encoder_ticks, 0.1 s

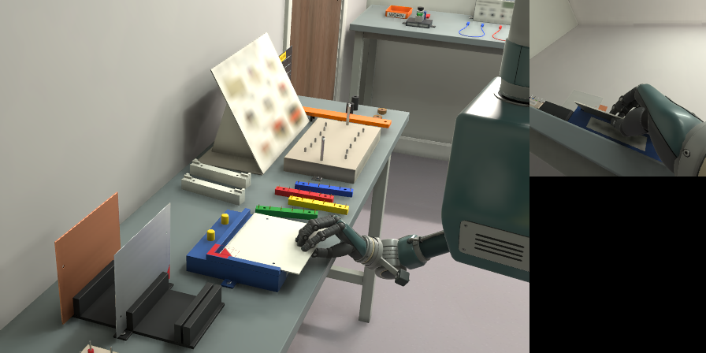R joints -3 40 -23 67 2 76 40, 445 -215 43, 63 76 -16, 14 9 99, 0, tips 14 39 124, 24 51 124, 4 52 125, -12 52 122, -27 50 109. Torso joints 735. Base. Camera -92 982 815, 43 -80 -43, -87 -49 4
2011,2498,1788,2815,2074,2912,2509,0,14,39,124,24,51,124,4,52,125,-12,52,122,-27,50,109,735,0,0,2048

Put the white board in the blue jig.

2022,2493,1784,2806,2072,2909,2513,0,21,72,107,20,38,118,5,46,122,-12,47,119,-26,48,109,735,0,0,2048
